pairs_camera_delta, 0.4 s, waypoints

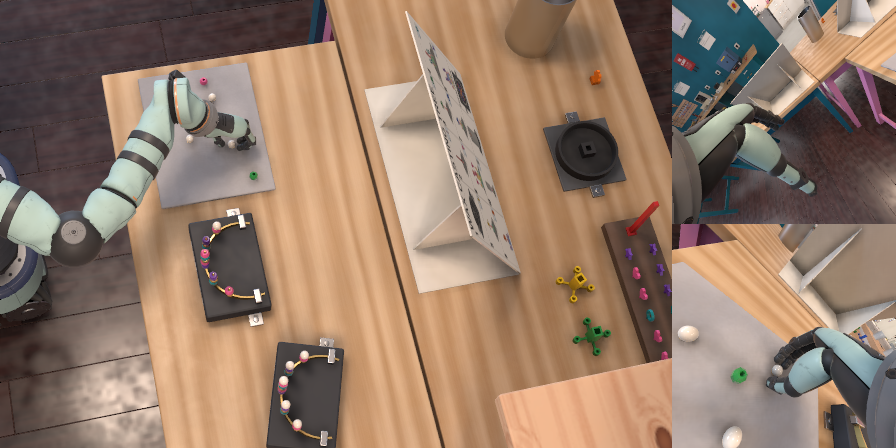R -193 -149 2060, -9 38 92, 100 2 9, 20, tips 13 23 104, 20 55 105, 5 56 105. L -456 -672 1918, -10 38 92, -93 29 -21, 81, tips 13 10 103, 18 -89 104, 3 -90 105. Base. Camera 1874, 9 -38 -92

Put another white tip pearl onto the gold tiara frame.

R: position x=+0 y=+0 z=+1 rotation rx=+0.0 ry=+0.1 rz=+0.1 grip=-20 thumb thumb_x=+0 thumb_y=+8 thumb_z=+0 index index_x=+0 index_y=-8 index_z=+0 middle middle_x=+0 middle_y=-8 middle_z=+0 | L: position x=+0 y=+0 z=+0
